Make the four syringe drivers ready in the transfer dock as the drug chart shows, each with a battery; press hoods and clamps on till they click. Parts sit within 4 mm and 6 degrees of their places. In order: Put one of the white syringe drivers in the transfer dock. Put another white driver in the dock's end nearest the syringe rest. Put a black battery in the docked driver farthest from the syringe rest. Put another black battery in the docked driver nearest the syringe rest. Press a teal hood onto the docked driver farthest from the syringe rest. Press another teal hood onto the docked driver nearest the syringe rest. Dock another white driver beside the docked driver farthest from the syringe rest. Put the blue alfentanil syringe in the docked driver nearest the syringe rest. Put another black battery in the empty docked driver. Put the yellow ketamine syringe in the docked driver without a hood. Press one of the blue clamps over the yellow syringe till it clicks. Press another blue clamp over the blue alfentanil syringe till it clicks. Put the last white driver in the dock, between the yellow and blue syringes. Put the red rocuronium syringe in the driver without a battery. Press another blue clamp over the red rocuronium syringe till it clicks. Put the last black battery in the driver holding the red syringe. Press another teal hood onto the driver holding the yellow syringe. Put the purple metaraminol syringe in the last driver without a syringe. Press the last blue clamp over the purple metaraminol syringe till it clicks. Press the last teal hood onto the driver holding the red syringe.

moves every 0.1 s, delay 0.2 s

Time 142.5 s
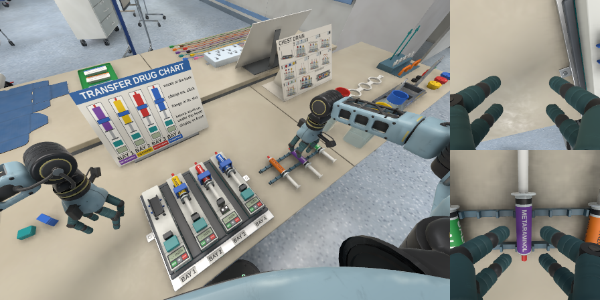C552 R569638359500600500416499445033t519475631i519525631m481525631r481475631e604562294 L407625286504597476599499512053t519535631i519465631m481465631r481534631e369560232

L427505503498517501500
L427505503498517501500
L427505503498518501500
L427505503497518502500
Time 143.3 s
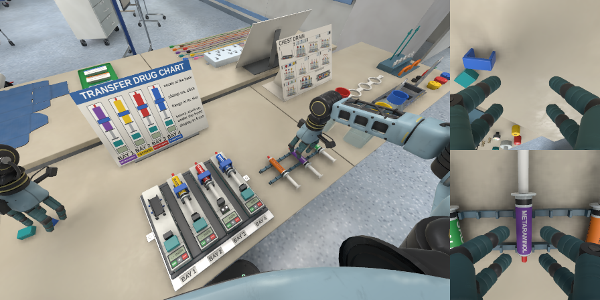C552 R569638359500600500416500445033t519475631i519525631m481525631r481475631e604562294 L362629288494596471597499476053t519535631i519465631m481465631r481534631e369559230

L475520501
L488516501
L496510500500501501500
hold
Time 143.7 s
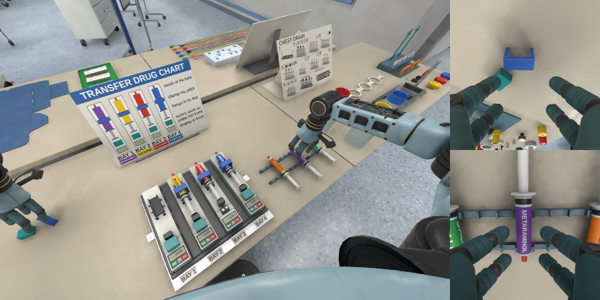C552 R569638359500600500416500445033t519475631i519525631m481525631r481475631e604562293 L349634289491595471595499469053t519535631i519465631m481465631r481534631e369560233

hold
hold
hold
hold
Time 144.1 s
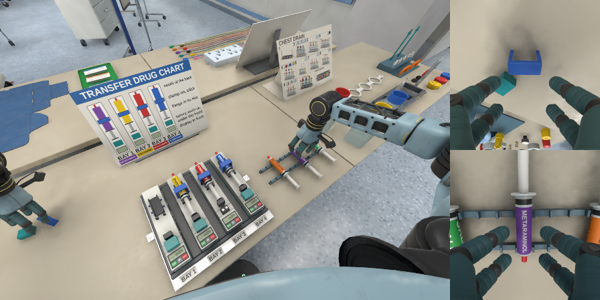C552 R569638359500600500416500445033t519475631i519525631m481525631r481475631e604562294 L348636289491595471595500468053t519535631i519465631m481465631r481534631e369561233

hold
L501499500
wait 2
R501508500 L501506500
R502516500 L501514500500501500500
R502523500500500499500 L500520500
R501523500 L500520500
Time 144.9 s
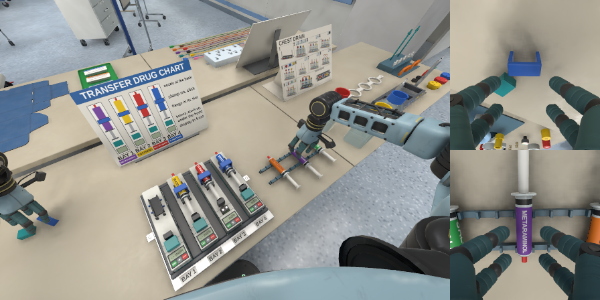C552 R569641359500600500416500445033t519475631i519525631m481525631r481475631e604562294 L348638289491595471595500468053t519535631i519465631m481465631r481534631e369561234

R501517499 L500514500
hold
L501503499
hold
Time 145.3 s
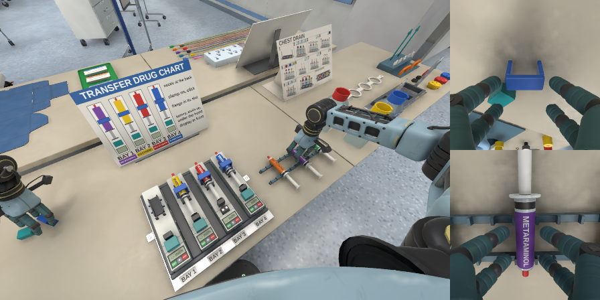C552 R570646359501600499416500445033t519475631i519525631m481525631r481475631e603565295 L348642289490595470595499468053t519535631i519465631m481465631r481534631e370563236

hold
hold
Rt500506500i500495500m500494500r500507500 L500500499t500494500i500506500m500506500r500494500
Rt500512500i500489500m500488500r500511500 Lt500488500i500512500m500512500r500489500
Rt500506500i500494501m500494500r500506500 Lt500497500i500504500m500504500r500496500
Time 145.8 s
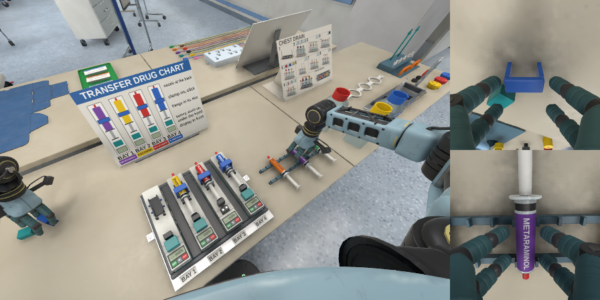C552 R570646359501600500416500445032t519476631i519524631m481524631r481476631e603565295 L348643290490595471595500468052t519534631i519466631m481466631r481533631e370563236

Rt500508497i500488497m500487496r500513496 Lt500488497i500519495m500519495r500481495
R500500499500501500500t500508496i500486495m500486494r500514494 Lt500500499i500500499m500505500r500495500
Rt500511496i500483494m500483494r500517494 Lt500487497i500517496m500516496r500484496
Ri500483494m500483494r500517494 Lt500477492i500532487m500525489r500475489
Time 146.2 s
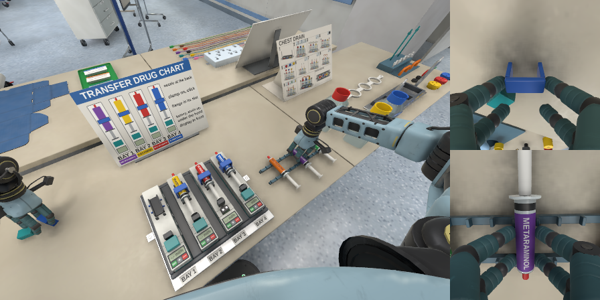C552 R570646359501600500416500446017t519484630i519517631m481517631r481484631e603565295 L348643289490595471595500468038t519527631i519473631m481480629r481519629e370563236

R501497500t500511496i500482493m500482493r500518493 Lt500470487i500543478m500534480r500466480
R501490500t500512496i500481492m500480492r500519492 Lt500474489i500540480m500524486r500476486
R500480499t500513495i500480491m500479491r500520491 Lt500476492i500537484m500513494r500487494
R497466497i500479490m500478490r500521490 Lt500480494i500533488m500508497r500492497
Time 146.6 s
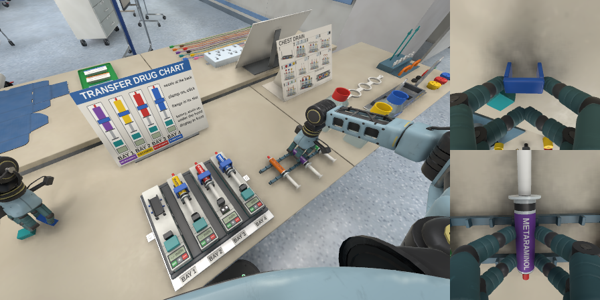C552 R570645359501600500416500446016t519484630i519517631m481517631r481484631e603564295 L348643289490595471595500468036t519524630i519473631m481495624r481505624e370563236

R491456495t500514495i500478490m500477490r500522490e505484498 Lt500482495i500530489m500506498r500494498
R481452492t500515494i500476489m500476489r500523489 Lt500483496i500527491m500503499r500497499
R470455488i500475488m500475488r500525488 Lt500486497i500524493m500501500r500499500
R456465482t500516493i500474487m500474487r500526487 Lt500487497i500521494m500498501r500502501
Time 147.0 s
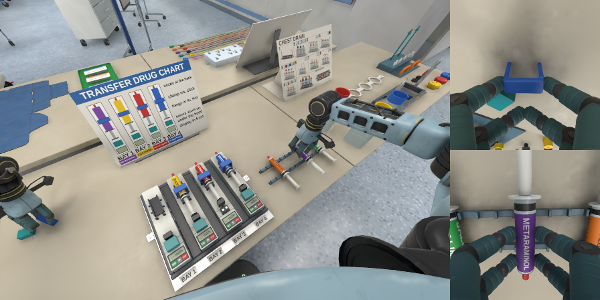C552 R568634358501600500416501446016t519485630i519516631m481516631r481485631e605560293 L348643289490595471595500468036t519525630i519472631m481494625r481506626e370563236

R446475478t500517492i500473486m500473486r500527486 Lt500489497i500519495m500496501r500504501
R437485475t500518492i500472485m500472485r500528485 Lt500491498i500516496m500494502r500506502
R433491473500499501500i500471485m500471485r500529485 Lt500492498i500514497m500494502r500506502
R431495472t499519492i500470484m500470484r500530484
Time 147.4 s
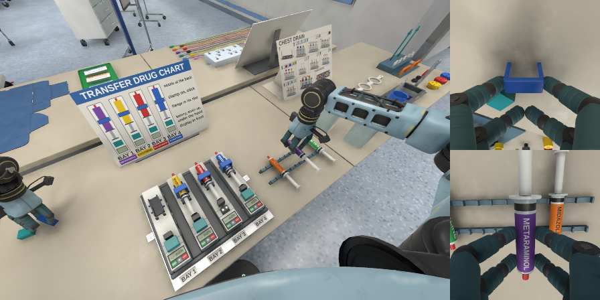C552 R553625352501600500416501446015t519485630i519516631m481516631r481485631e603559296 L348643289490595471595500468037t519525631i519472631m481490627r481509627e370563236

R431496471t499520491i500469483m500469483r500531483 Lt500490498i500516496m500499500r500501500
R430497471i500468482m500468482r500532482e469506527 Lt500489497i500519495m500503499r500497499
R430497472t500521490i500467481m500466481r500533481 Lt500488497i500521494m500505498r500495498
R430497472i500466480m500465480r500533480 Lm500504499
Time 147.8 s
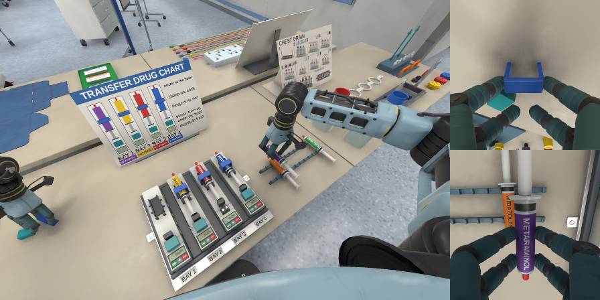C552 R532624344501600500416501446015t518485630i519516631m481516631r481485631e596561302 L348643289490595471595500468037t519525631i519472631m481487628r481512628e370563236

R431496472t500522489i500465479m500465479r500534479 Lr500498499
R431496471t500523489i500464478m500464478r500535478 Lt500489497i500519495m500499500r500501500
R431496471t500524488i500463477m500463477r500536477 Lt500490498i500517496m500498501r500502501
R431497472i500462476m500462476r500537476e444506521 Lm500497501r500503501
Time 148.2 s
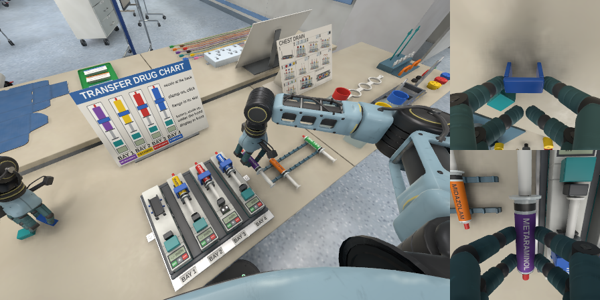C552 R511623336501600500416501446015t519485630i519516631m481516631r481485631e583563311 L348643289490595471595500468037t519525631i519472631m481491627r481509626e370563236

R431497472t500525487i500462474m500461475r500538475e440504518 Lt500491498i500516496m500497501r500503501
R431497472e437503514
R431496472e434502510 Lm500498501r500502501
R431496472 Lt500490498i500517496m500500501r500500501
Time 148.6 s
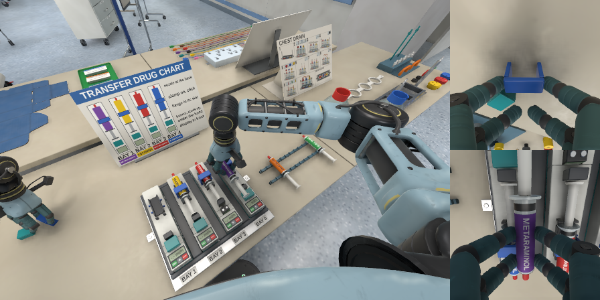C552 R489622327501600500416501446015t519485630i519516631m481516631r481485631e565565317 L349643289490595471595500468037t519525631i519472631m481488628r481512627e370563236

R431496472 Lt500489497i500519495m500502499r500498499
R431496471 Li500518495r500498499
R431496471 Li500517496m500501500
R431496471500499502500 Lt500490498m500499500r500501500
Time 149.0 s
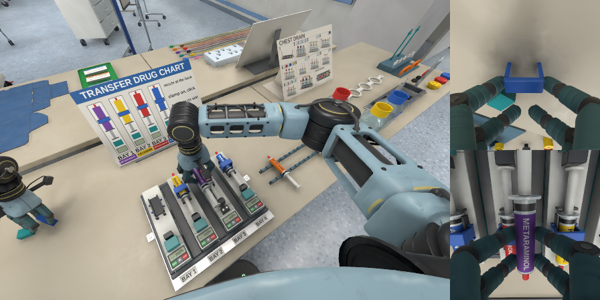C552 R468621319501600500416501446015t519485630i519516630m481516631r481485631e544566318 L349643289490595471595500468037t519525631i519472631m481489627r481511627e371563235

R432497472
R438503475
R447509478 Li500516496
R464516484
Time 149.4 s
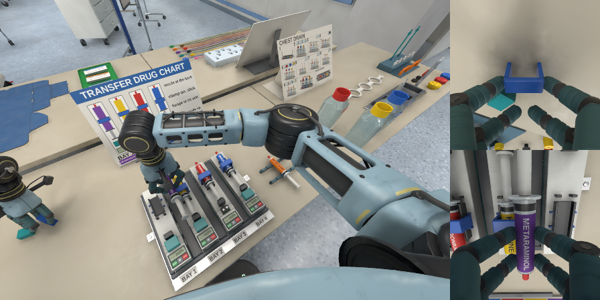C552 R447620311501600499416500445015t519485630i519516630m481516631r481485631e523566312 L349643289490595471595500468037t519526631i519472631m481488628r481512627e371563236

R480519491e479504486 Li500517496m500501500r500499500
R492516496
hold
hold
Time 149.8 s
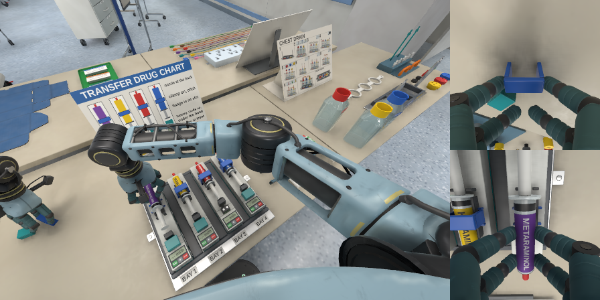C552 R438626307500600500417500445015t519485630i519516630m481516631r481485631e514567307 L349643290490595471595500468037t519526631i519472631m481488627r481511627e371563236

hold
Li500516497m500499501r500501501
hold
Lt500491498i500515497m500498501r500502501
Li500514496m500498500r500502500
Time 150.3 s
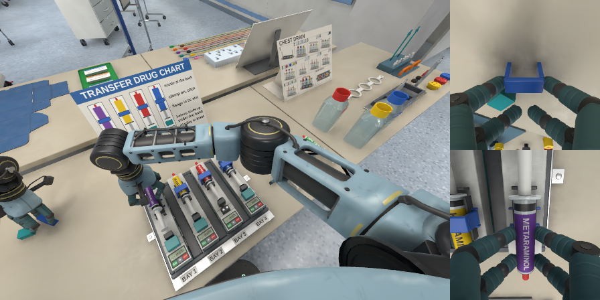C552 R437627307500600500417500445015t519485630i519516630m481516631r481485631e514567307 L349643290490595471595500468037t519525631i519472631m481488628r481511628e371563236

Lt500492499i500513497m500497501r500503501
R502499500 Lt500493499i500512497m500497501r500503501
Lt500492498i500514497m500499500r500501500
hold
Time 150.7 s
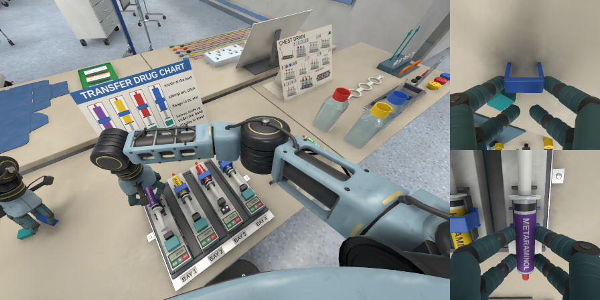C552 R437627307500600500417500445015t519485630i519516630m481516631r481485631e514567307 L349643290490595471595500468038t519526632i519472631m481486629r481514629e371563236

Li500513497
Lt500491498i500514497
Lt500490498i500516496m500502500r500498500
Ri500461473m500461474r500538474 Li500517495m500503499r500497499
R501500499
R502501497499500499500 Li500516496r500499500
Li500515496m500499500r500501500
R502501497 Lt500491498i500514497m500498501r500502501
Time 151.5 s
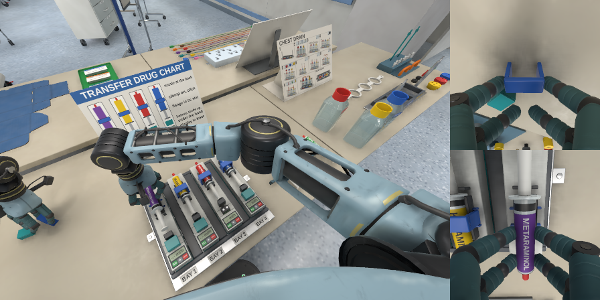C552 R438627306500600499417500445015t519485630i519516630m481516631r481485631e514567307 L349643290490595471595500468037t519526631i519472631m481488628r481512628e371563236

R501503498 Li500513497m500497501
R501508499 Lt500492498r500502501
R501512499
R502513499
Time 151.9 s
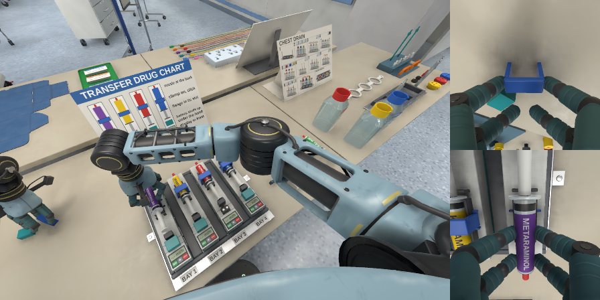C552 R438628306501600499417500445015t519485630i519516630m481516631r481485631e514568306 L349643290490595471595500468037t519526631i519472631m481486628r481513628e371563236

R502512499
R502509499 Lt500490498i500515497m500501500r500499500
R501506499 Li500515496r500499499
hold
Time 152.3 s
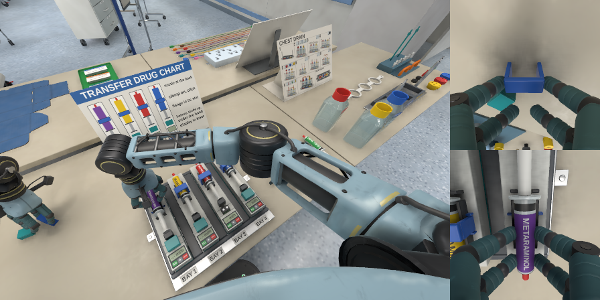C552 R438632306501600499417500445015t519485630i519516630m481516631r481485631e514570306 L349643290490595471595500468037t519526631i519472631m481485629r481514629e371563236

Lt500491498
Li500514497
Ri499461472r499539473 Lm500499500r500501501
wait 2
Rt500513495i500478490m500478490r500522490 L501490500t500492498
Rt500501500i500500501m500499500r500499500 L504480500500499501500
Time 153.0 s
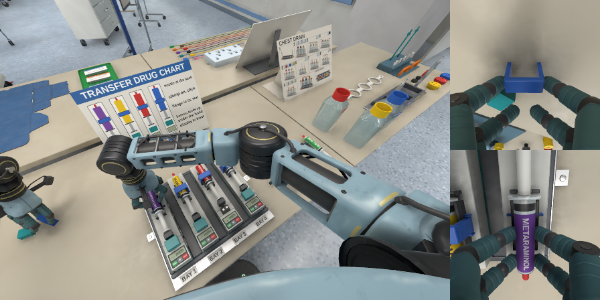C552 R438632306501600499417500445015t519485630i519515630m481516631r481485631e514570306 L349643290490595471595500468037t519526631i519472631m481486629r481514629e371563236

Rt500498500i500502500m500502500r500498500 L512468500500497501500
R501500500t500496500i500504500m500504500r500496500 L524462501500494500500
R501492500t500490500i500512501m500511500r500490500 L541464503500489500500
R503481500t500476500i500528501m500524500r500475499 L556471504500484500500
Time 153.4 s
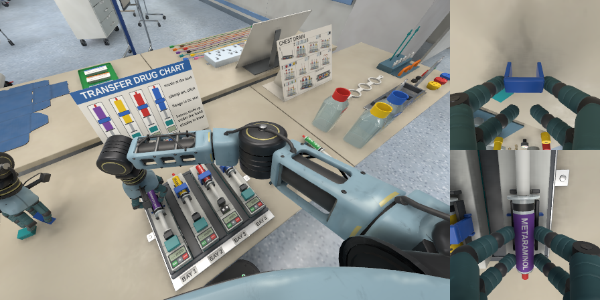C552 R438632306501600498417500445019t519481631i519516630m481518631r481481631e514570306 L351636290490595471595500470037t519526631i519472632m481485629r481514629e370561234

R510467502t500475500i500529500m500523500r500475499 L568478505500480500500
R521460505t500484500i500519500r500483500 L574482505499478500500
R538463511i500507500 L577484505499477499500
R553471515r500498500e548489526 L577486505499477499500
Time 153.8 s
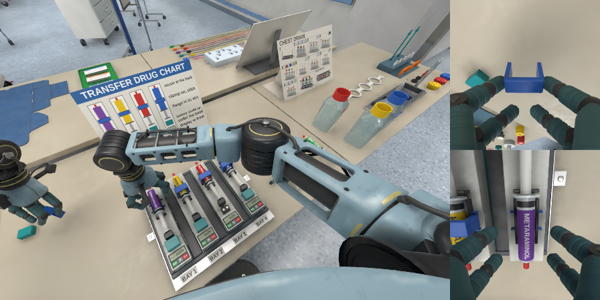C552 R440625307500600499417500445069t519457631i519543631m481540631r481459631e517567308 L370628292495595470599501487037t519526631i519472632m481485629r481514629e370559233

R565479519i500499500 L577486505500477499500
R572485521 L577486506500477499500
R575488521 L578486505500477499500e506502523
R576489521 L578486505499477499500
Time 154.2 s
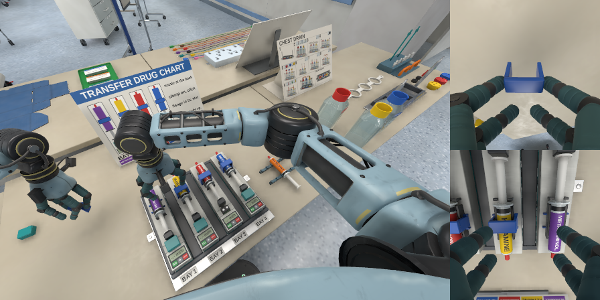C552 R456617312499600499417499445070t519457631i519543631m481543631r481457631e533565316 L392624294502595470599501511037t519526631i519472632m481485629r481514629e371561237

R576489521 L577486505499477499500
R576489521 L577486505500477499500
R575489521 L577486505500477499500
R576490521e567489489 L576488505500478499500
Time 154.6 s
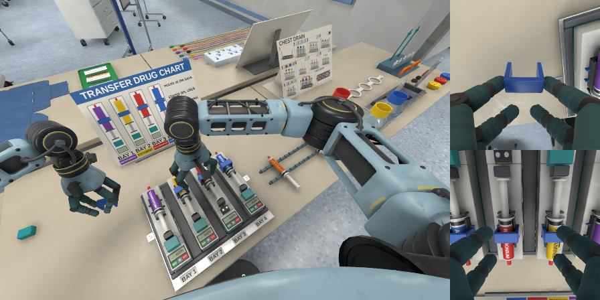C552 R478614319499600499417499445070t519457631i519543631m481543631r481457631e555564319 L415620296510595471594501534037t519526631i519472632m481485629r481514629e373562245

R576490521e567490483 L569496504500482499500
R576490521e565488478 L559505504500487499500
R576489522 L541515502500492499500
R575489521 L524520501
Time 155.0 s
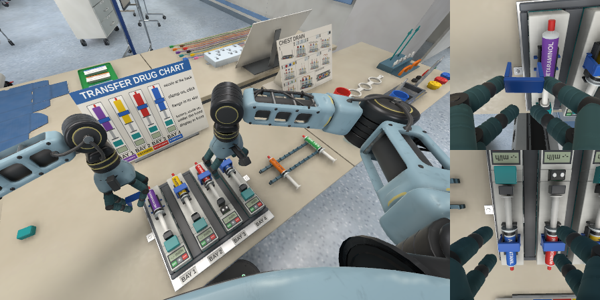C552 R501611326499600499417499445070t519457631i519543631m481543631r481457631e576561314 L436618298515595474585501552037t519526631i519472632m481485629r481514629e377564255

R575489522 L510518499
R574490521
R571493520
R564498517
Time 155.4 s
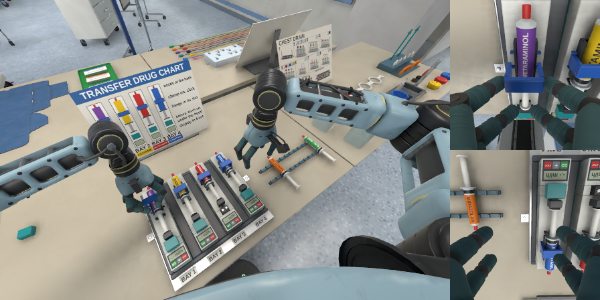C552 R523608333499600499417499445070t519457631i519543631m481543631r481457631e594558304 L442623298517595474583500555037t519526631i519472632m481485629r481514629e379567257

R548507512
R530515508
R515514504
R506509501
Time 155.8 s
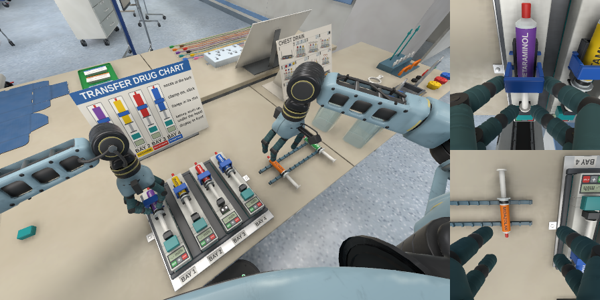C552 R539609338500600499417499445070t519457631i519543631m481543631r481457631e603557296 L442623298517595475583500555037t519526631i519472632m481485629r481514629e379567257

hold
hold
hold
hold
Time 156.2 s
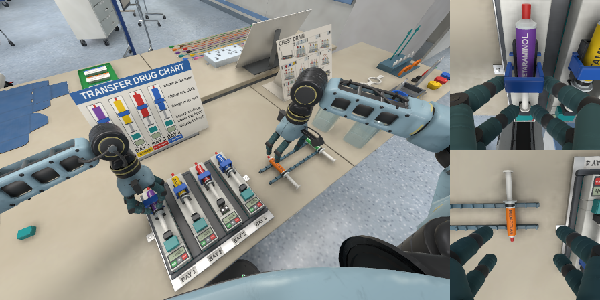C552 R541611338500600499417500445070t519457631i519543631m481543631r481457631e604557295 L442623298517595475583500555037t519526631i519472632m481485629r481514629e379567257

hold
hold
R499499499
R498499499
L499500499
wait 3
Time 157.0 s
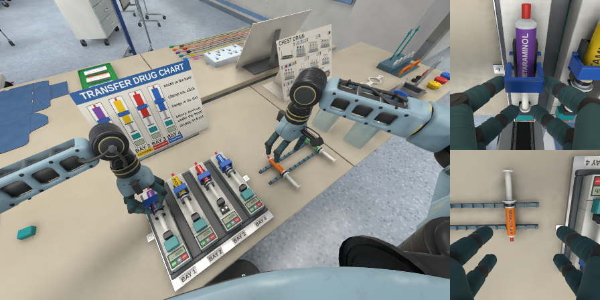C552 R541611338500600499417500445070t519457631i519543631m481543631r481457631e603557295 L442624298517595475583500555037t519526631i519472632m481485629r481514629e379567257

L501500499
L502501499
L502503499
L501506499
L500508499
L500508499
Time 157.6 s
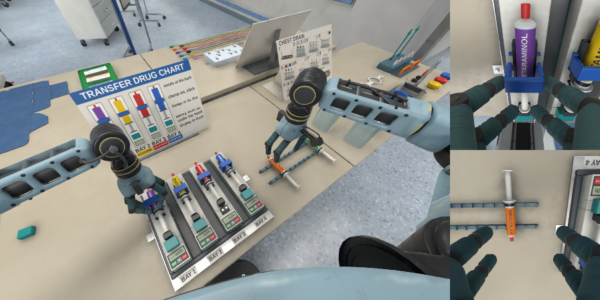C552 R541611338500600499417500445070t519457631i519543631m481543631r481457631e603557295 L442624298517595475583500555037t519526631i519472632m481485629r481514629e379568257

L500508498
L500507498
L500506499
L500503499
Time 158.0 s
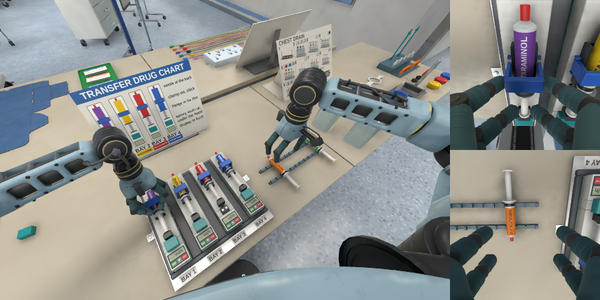C552 R541611338500600499417500445070t519457631i519543631m481543631r481457631e603557295 L442627298517595475583500555037t519526631i519472632m481485629r481514629e380569257

hold
L500500499
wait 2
L500503499
L500506499
L500507499
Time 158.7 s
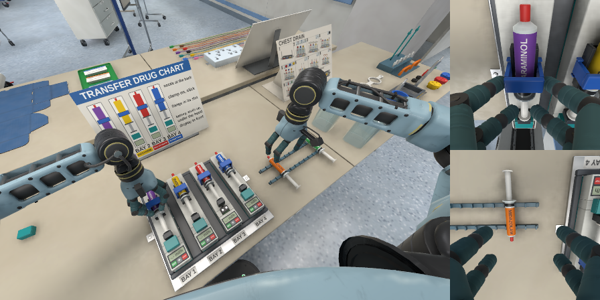C552 R541611338500600499417500445070t519457631i519543631m481543631r481457631e603557295 L442628298517595475583500555037t519526631i519472632m481485629r481514629e380569257

L500505499
L500504499
hold
L500500499
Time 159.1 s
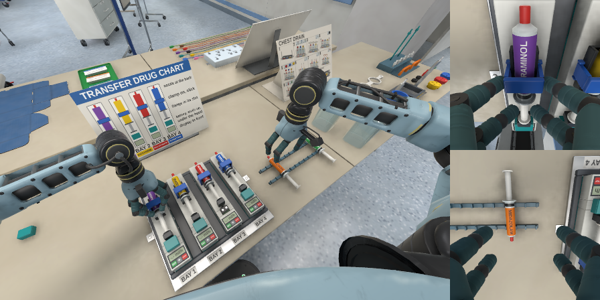C552 R541611338500600499417500445070t519457631i519543631m481543631r481457631e603557295 L442629298517595475583500555037t519525631i519472631m481485629r481514629e380570258

L500497498t500491498i500516496m500502500r500499499
L500496498
Lr500498499
hold
R500499498
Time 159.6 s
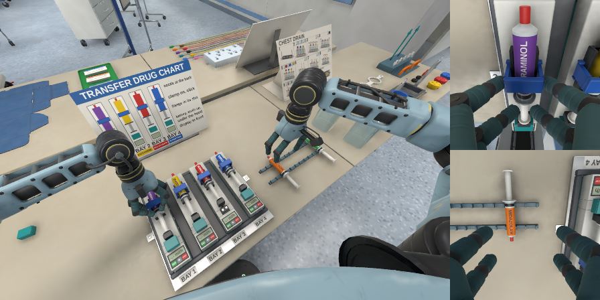C552 R541611338500600499417500445070t519457631i519543631m481543631r481457631e603557295 L442629298517595475583500555037t519525631i519472631m481487629r481513628e380569257

Lt500491498i500515496m500499500r500501500
Lt500492498i500514496
Lt500494499i500511498
Lt500498499i500504499r500500501
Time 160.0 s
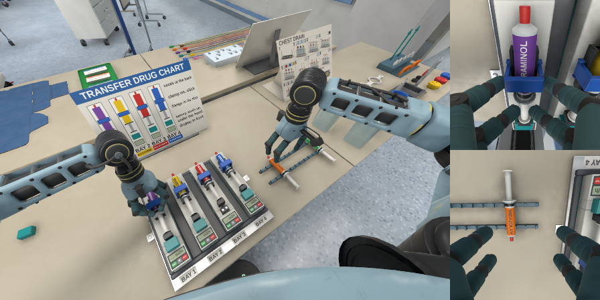C552 R541611338500600499417500445070t519457631i519543631m481543631r481457631e604557295 L442629298517595474583500555038t519526631i519472632m481486629r481513628e380569257

Lt500501500i500499500r500501500
L500498499t500503500i500497500m500497500r500502500
L500496499t500505500i500495500m500495500r500505500
L500489499t500508500i500492500m500485502r500514502
L498481499t500504499i500495499m500485502r500515502
L489471498t500501500i500500499r500513502
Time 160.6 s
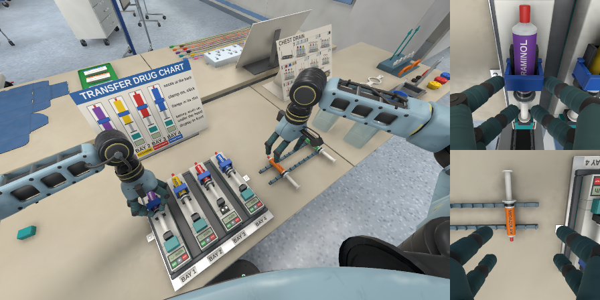C552 R541611338500600499417500445070t519457631i519543631m481543631r481457631e603557295 L442628298517595475583500555045t519530631i519468632m481483629r481516628e380569257

L478467495500501501500i500503500m500493501r500508501
L460475492501502501500i500503500
L446488489501502501500
L435501487502503501500m500498500
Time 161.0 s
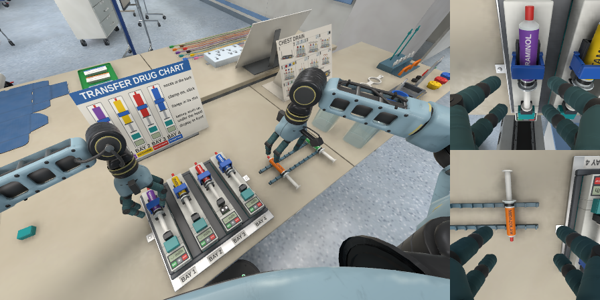C552 R541611338500600499417500445070t519457631i519543631m481543631r481457631e603557295 L439620297517595475584500555050t519532631i519467631m481470631r481530631e377565254

L430508486502503502500
L427511486502503502500r500501500
L427512486503503503500
L427512486
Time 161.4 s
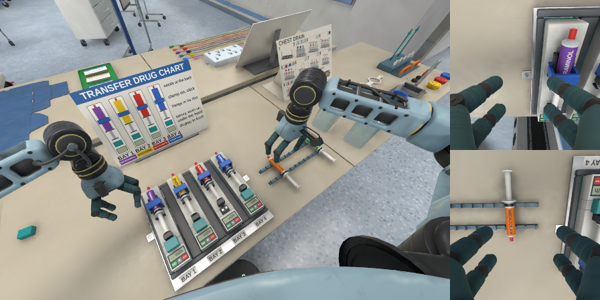C552 R541611338500600499417500445070t519457631i519543631m481543631r481457631e604557295 L420620294515596477585499553049t519532631i519467631m481468631r481531631e371562240

L427513485503503503500
L427513485503503503500
L427513486503503503500
L427512486503503502500
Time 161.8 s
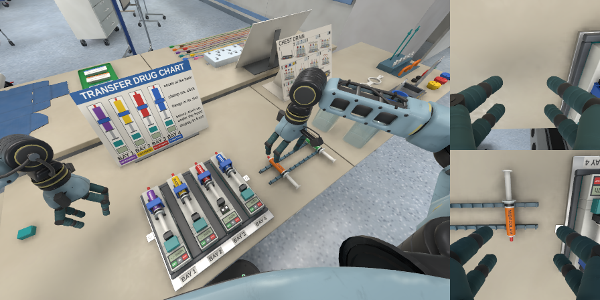C552 R541611338500600499417500445070t519457631i519543631m481543631r481457631e604557295 L397624290513597479586499550049t519532631i519467631m481468631r481532631e368559228

L427512486503503503500
L427512486503503503500
L427512485503503503500
L427512486503503502500
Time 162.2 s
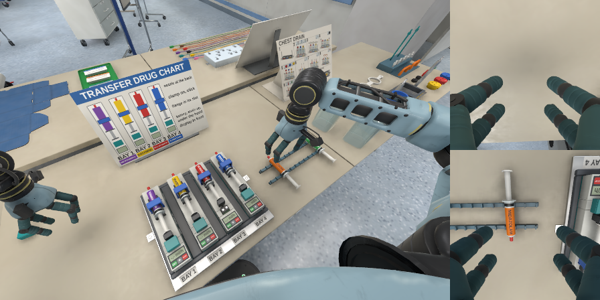C552 R541611338500600499417500445070t519457631i519543631m481543631r481457631e604557295 L375628286511598482588499548049t519532631i519467631m481468631r481532631e368557221

L428513486503503502500
L434516487503502502500
L443519488
L459522491502501502500
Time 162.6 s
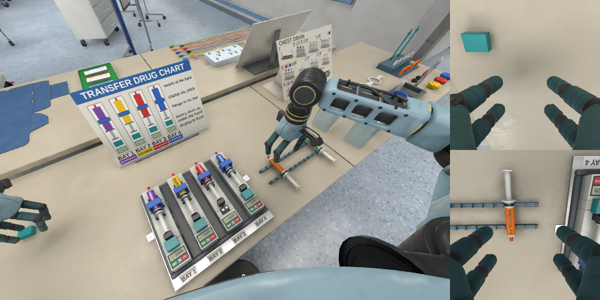C552 R541611338500600499417500445070t519457631i519543631m481543631r481457631e604557295 L353632282509598484589499545049t519532631i519467631m481468631r481532631e368557220

R501500499 L475523495501501502500
L489517498
hold
L500504500
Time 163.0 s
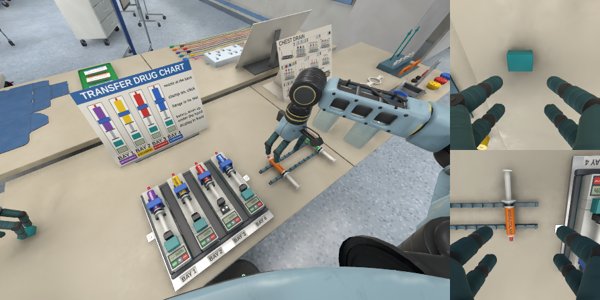C552 R541611338500600499417500445070t519457631i519543631m481543631r481457631e604557295 L339639279508599486590499544049t519532631i519467631m481468631r481532631e369559223

hold
hold
hold
hold
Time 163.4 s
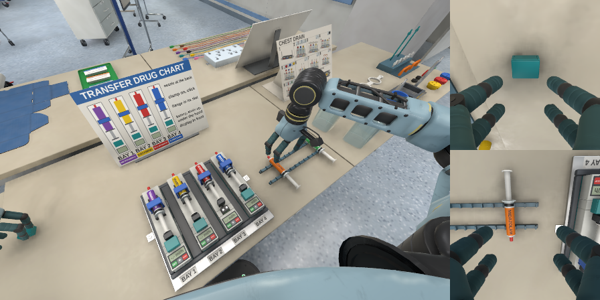C552 R541611338500600499417500445070t519457631i519543631m481543631r481457631e604557295 L339640279507599486590500544049t519532631i519467631m481468631r481532631e368560223

hold
L502499500
L502498500
hold
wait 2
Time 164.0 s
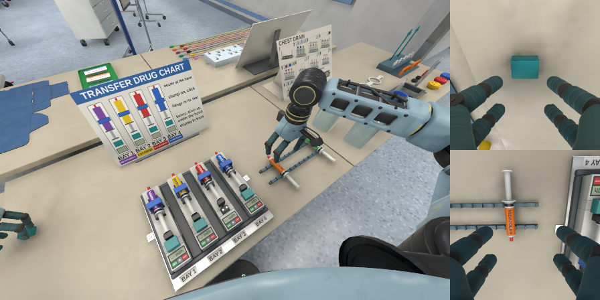C552 R541611338500600499417500445070t519457631i519543631m481543631r481457631e604557295 L339640280507599486590500544049t519532631i519467631m481468631r481532631e368560223

hold
L500508500500499500500
L499516501
L499522501
L500522501501499500500
